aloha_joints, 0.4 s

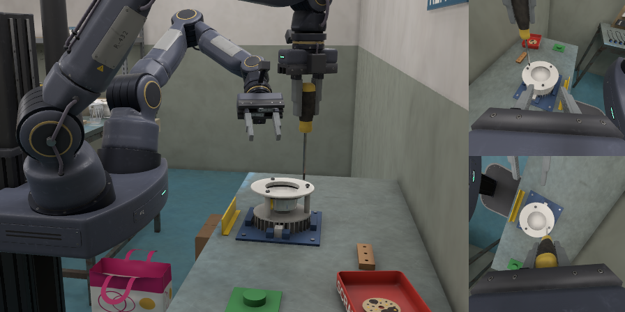R joints -27 43 9 67 -23 82 -81, 503 17 260, 0 1 -100, 85 52 0, 29. L joints 72 41 75 122 -9 34 -76, 405 129 182, 22 -79 -57, -96 -27 0, 52. Torso joints 505. Base. Camera 543 -1013 415, -17 95 -24, 98 18 0
[1.257, 0.711, 1.312, 2.128, -0.150, 0.593, -1.328, 0.48, -0.475, 0.752, 0.165, 1.175, -0.393, 1.437, -1.416, 0.26, 0.505, 0.000, 0.000, 0.000]

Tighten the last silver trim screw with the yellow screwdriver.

[1.257, 0.712, 1.312, 2.128, -0.150, 0.593, -1.328, 0.48, -0.393, 0.802, 0.332, 1.121, -0.510, 1.492, -2.186, 0.00, 0.505, 0.000, 0.000, 0.000]
